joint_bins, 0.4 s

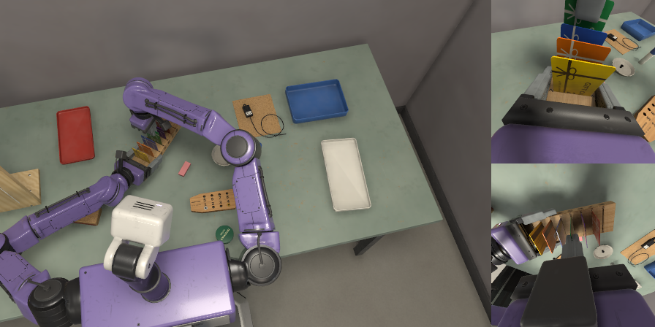R joints 107 7 72 62 -36 -102 32, 582 -13 186, 0 0 -100, 77 -64 0, 0. L joints 58 47 98 117 1 41 49, 545 17 99, 70 -57 -43, -63 -78 0, 74. Torso joints 706. Base. Camera -140 -144 1438, 40 -10 -91, -20 -98 2

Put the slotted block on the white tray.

126 129 126 131 125 133 127 0 128 128 128 128 128 128 128 157 128 128 128 128
